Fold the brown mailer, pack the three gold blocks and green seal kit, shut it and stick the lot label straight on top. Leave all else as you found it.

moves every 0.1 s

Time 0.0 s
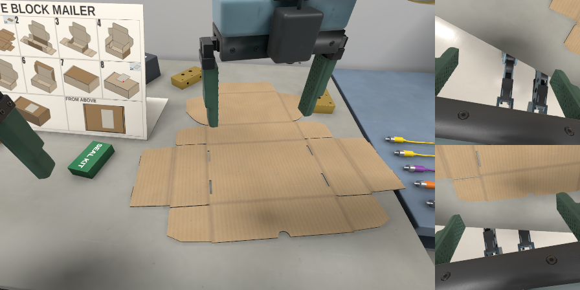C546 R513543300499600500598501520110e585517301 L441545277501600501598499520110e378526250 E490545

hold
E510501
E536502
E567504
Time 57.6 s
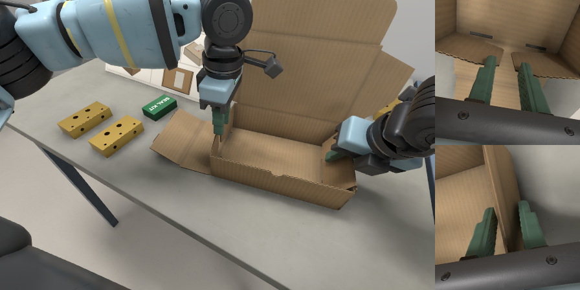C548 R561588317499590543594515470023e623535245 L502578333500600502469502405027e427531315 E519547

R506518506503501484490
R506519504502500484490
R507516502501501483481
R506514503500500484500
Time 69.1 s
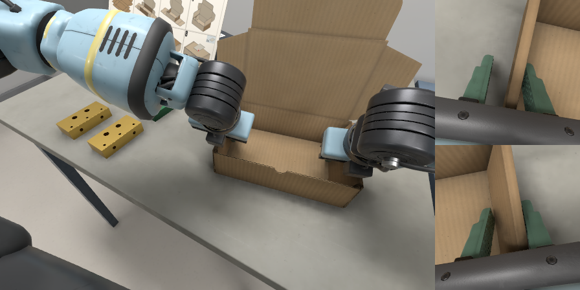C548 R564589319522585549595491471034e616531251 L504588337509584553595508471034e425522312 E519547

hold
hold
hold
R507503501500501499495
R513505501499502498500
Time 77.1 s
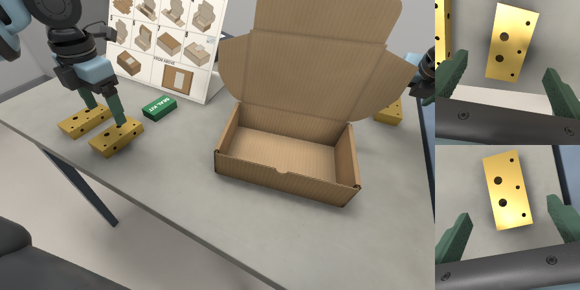C548 R614578362526583550588500453090e608535258 L438575339500600500584500446090e379528290 E519547

R505512508500499500487e493512507 L500515499500500500487e499512500
R509525516500498500500 L500531497500499500500e497516500
R509530518 L499534498e497511499
R508521516 L500528500
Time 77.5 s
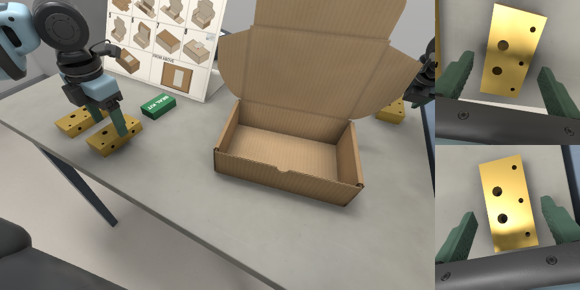C548 R617586368525583550589500455077e603539262 L437585338500600500585500447077e378530289 E519547

R506520511 L500523499
R504514509 L500517500
R502508505 L500510500
hold
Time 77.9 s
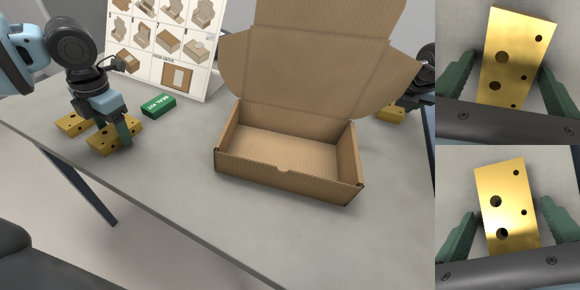C548 R619591371525583550589500455077e595543267 L438591338500600500585500447077e377532290 E519547

hold
R500500500500500500460 L500499500500500500460
R500500500500500500460 L500500500500500500460
R500501500500500500460 L500500500500500500460
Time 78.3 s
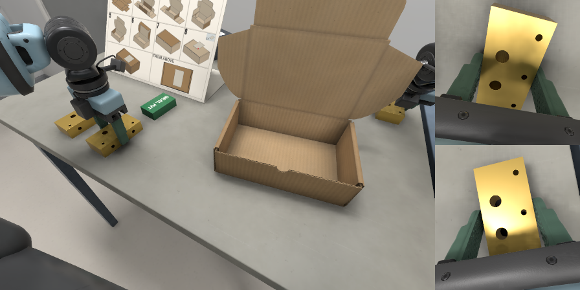C548 R619591371525583550589500455055e595543267 L438591338500600500585500447055e377532290 E519547

R500500500500500500460 L500500500500500500460
R500500500500500500490 L500500500500500500490
R500500500500500500490 L500500500500500500490
R500499500500500500490 L500499500500500500490
R500495500 L500494500
R500487500 L500487500
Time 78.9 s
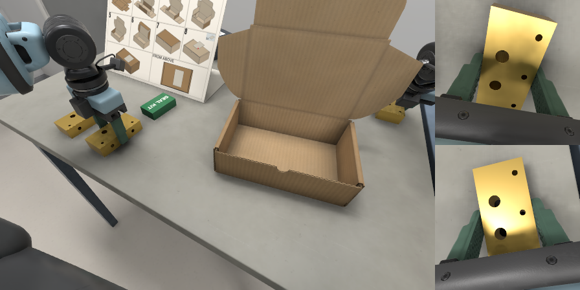C548 R619590371525583550589500455055e595543267 L437590338500600500585500447055e377532290 E519547

R499474499 L500475500
R498465497 L500464500
R498460495 L500460500
R499464495 L500464500
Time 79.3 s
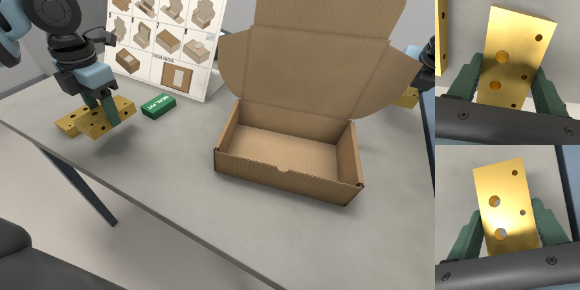C548 R618575370525583550589500455055e597536266 L437575338500600500585500447055e378529290 E519547

R499479498 L501478500
R499493500 L500492500e502493500
hold
R500498500 L500499499
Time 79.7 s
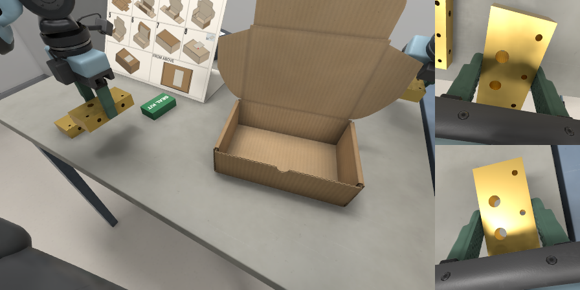C548 R618572369525583550589500455055e597534265 L437572338500600500585500447055e378526289 E519547

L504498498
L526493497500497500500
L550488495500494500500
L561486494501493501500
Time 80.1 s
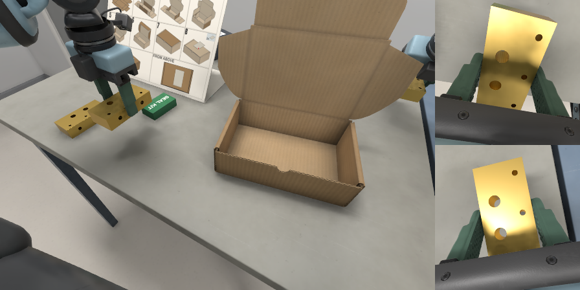C548 R618572369525583550589500455055e597534265 L452569336500600500588500452055e385523295 E519547

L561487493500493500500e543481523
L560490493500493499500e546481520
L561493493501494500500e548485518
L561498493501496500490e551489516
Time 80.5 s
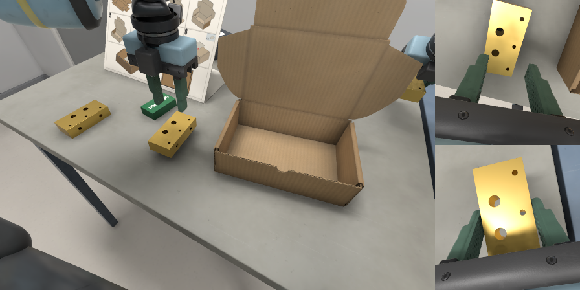C548 R618572370525583550589500455055e597534266 L479565334499600500592501461045e406516305 E519547

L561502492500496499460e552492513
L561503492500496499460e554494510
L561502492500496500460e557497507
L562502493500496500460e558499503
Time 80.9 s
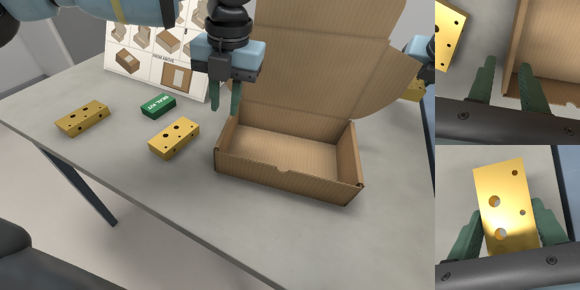C548 R618572369525583550589500455055e597534265 L507566331499600500594501467021e430513310 E519547

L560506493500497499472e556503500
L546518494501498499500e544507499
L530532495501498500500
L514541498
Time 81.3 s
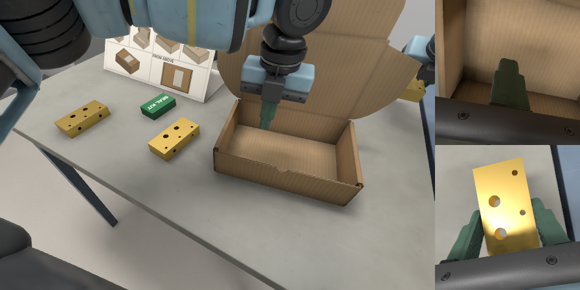C548 R618572370525583550589500455055e596534266 L525576329499600500595501470000e450516310 E519547

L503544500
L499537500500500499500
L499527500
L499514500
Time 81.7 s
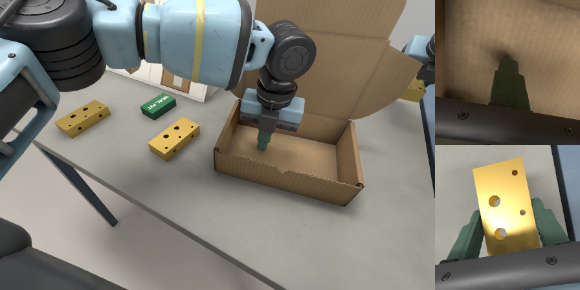C548 R618572370525583550589500455055e597534265 L525590329500600500596500470000e451525312 E519547

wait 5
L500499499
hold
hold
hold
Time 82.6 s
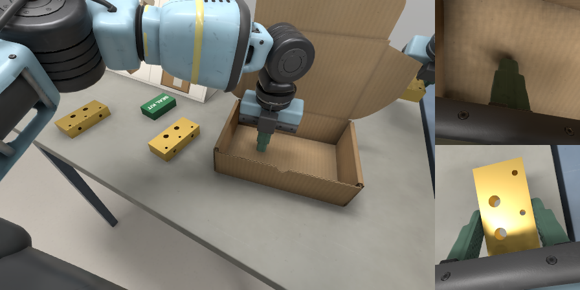C548 R618572370525583550589500455055e597534265 L525590329500600500595500470000e451525312 E519547

L500478500e500487497
L500457500e499476494
L497449500e497474493
L491454501500501500540e492480495
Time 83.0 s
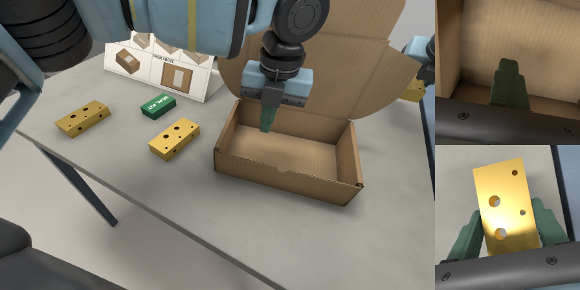C548 R618572370525583550589500455055e596534266 L524573329500600500595500470000e450517310 E519547

L473469507500505500540e474487499
L454485512500509500540e457493502
L445496514499510500540e450500502
L443500513499511500540e450505501
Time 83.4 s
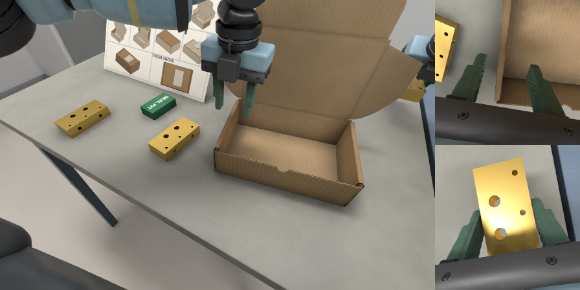C548 R618572369525583550589500455055e597534265 L504567334501600500591500458056e434514310 E519547

L443504511500511501540e449508498
L444508507500510501526e450508494
L445514502499509500500e450511491
L449514499500509500500e454512489
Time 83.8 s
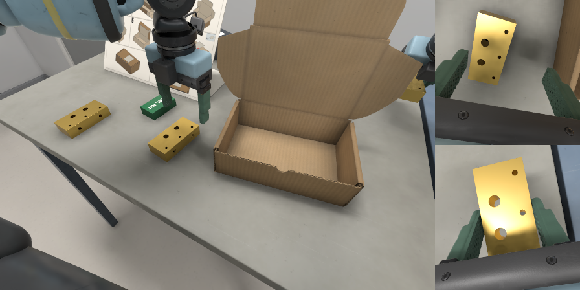C548 R618572370525583550589500455055e597534265 L480571336501600500583499444090e411518307 E519547

L468509499
L490503499
hold
hold
